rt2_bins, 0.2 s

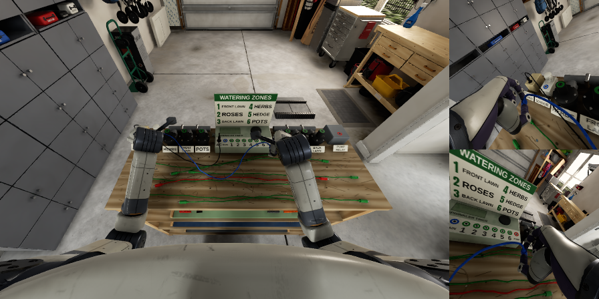R 490 -191 1035, 17 7 -98, 91 -40 13, 2, tips 16 35 106, 20 59 109, 6 45 62, -11 43 56, -22 42 51. L 539 319 1027, 27 12 -96, -60 -75 -26, 2, tips 17 -36 106, 21 -59 109, 6 -45 62, -10 -43 55, -22 -42 50. Base. Head 0 53. Camera 124 0 1523, 60 0 -80, 0 -100 0

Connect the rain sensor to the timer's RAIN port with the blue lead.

0 141 162 128 151 120 122 255 129 133 123 130 124 124 128 128 128 128 128 128 128 128 128 146 139 127 109 113 142 255 128 128 127 129 128 128 128 128 128 128 128 128 128 128 128 128 128 128 128 128
